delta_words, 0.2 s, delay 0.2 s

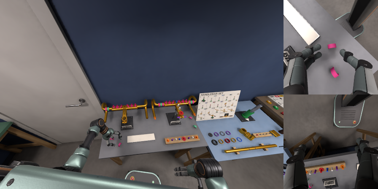R 285 749 42, -2 100 -1, -100 -2 5, 126, tips 0 -75 146, 12 74 147, -12 74 147. L -207 832 248, 44 87 -21, -62 12 -78, 48, tips 0 33 146, 12 -33 147, -12 -32 147. Base. Head 6 47. Camera 1693, 0 73 68, 100 0 0

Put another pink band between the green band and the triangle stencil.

R right 0i500500500m500500500 L right 3 down 8 near 7 cw 1 tipright 1 close 1t500500500i500501500m500501500 B500500500
